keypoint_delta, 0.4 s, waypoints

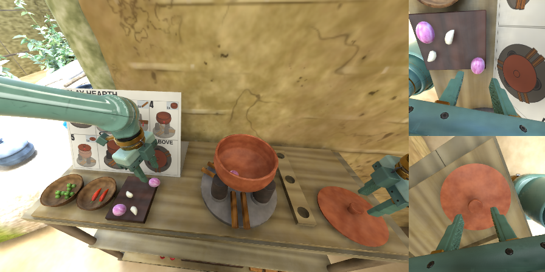R 436 378 170, -1 100 1, -34 1 -94, 48. L -174 382 266, 11 99 -5, 35 1 94, 45. Base. Head 5 41. Camera 1281, 0 66 75, 100 0 0

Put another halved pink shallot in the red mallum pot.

L499556500499499502499499502 B500500500
